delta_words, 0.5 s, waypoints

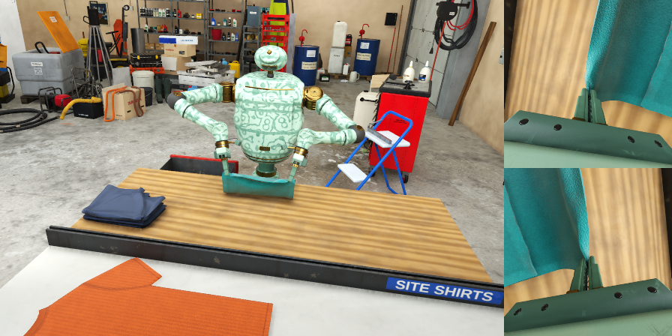R -96 742 1619, 19 88 -44, -14 -42 -90, 4. L 208 741 1568, -32 88 -37, 13 42 90, 3. Base. Camera 1697, 1 40 92, 100 -3 0

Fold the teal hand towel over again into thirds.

R up 1 away 1 tipaway 0 close 2 L up 1 away 1 tipaway 0 close 1 B404499499
